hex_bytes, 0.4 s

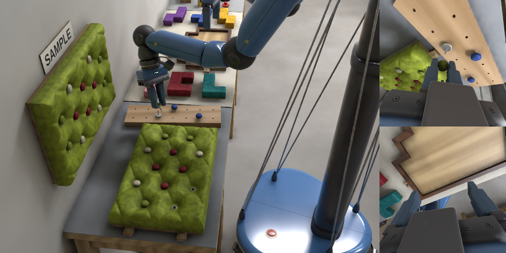R 67 728 1594, 0 100 0, 40 0 92, 94. L -131 803 1125, 14 93 -33, 78 10 62, 20. Base. Camera 886, -2 63 78, 100 3 0

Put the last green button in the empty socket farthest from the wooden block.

7FF8087FD8008008000004BC60E8A57F5A3560EFFF800800800
